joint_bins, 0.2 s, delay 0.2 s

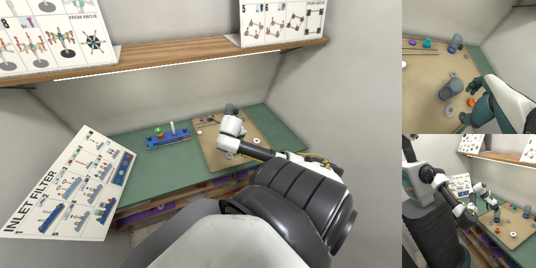R joints -22 52 132 13 -105 100, 290 -442 158, -3 3 -100, 26 -97 -4, 49, tips 15 15 124, 24 79 125, 6 79 126, -10 40 66, -21 39 60. Torso joints 442. Base. Head -38 50. Camera 50 -54 720, 51 -39 -77, -62 -79 0

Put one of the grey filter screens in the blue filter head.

131 105 108 108 146 115 130 128 128 128 128 128 128 128 128 128 128 128 128 128 128 128 128 128 128 128 128 128
